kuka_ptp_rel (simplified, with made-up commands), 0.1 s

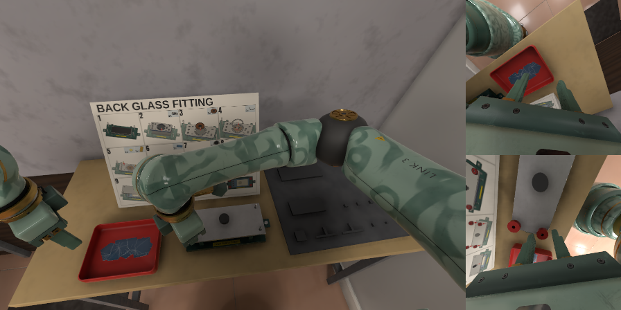R joints 84 0 -95 102 109 -107 17, 335 72 88, 0 0 -100, -87 -50 1, 33. L joints 47 73 -46 133 116 -117 49, 346 317 128, -1 0 -100, 71 71 -1, 56. Torso joints 314. Base. Head -7 49. Camera 153 -9 547, 66 -8 -75, -12 -99 0

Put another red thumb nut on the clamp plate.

R: PTP_REL {A1 0.27, A2 4.51, A3 0.22, A4 3.81, A5 0.22, A6 -0.49, A7 2.06}
L: PTP_REL {A1 -0.01, A2 0.16, A3 0.10, A4 0.05, A5 0.07, A6 0.10, A7 -0.12}
